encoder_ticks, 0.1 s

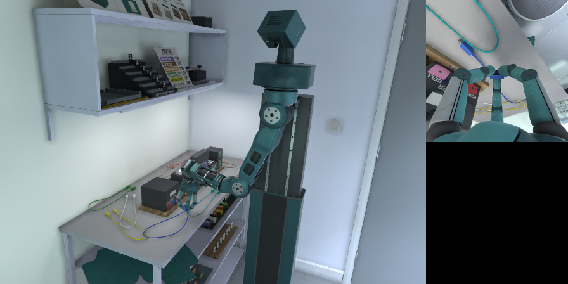R joints 96 14 86 -34 -81 -109, -12 -419 903, 6 -10 -99, 97 26 4, 11, tips 0 -13 151, 11 6 150, -14 8 152. Torso joints 811. Base. Camera 1198 231 1671, -88 -38 -30, -41 91 4
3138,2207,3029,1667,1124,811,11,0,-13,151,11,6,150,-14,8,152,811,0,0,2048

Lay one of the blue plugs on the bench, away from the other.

3131,2189,3051,1697,1177,731,0,0,-8,148,4,2,147,-3,2,146,811,0,0,2048
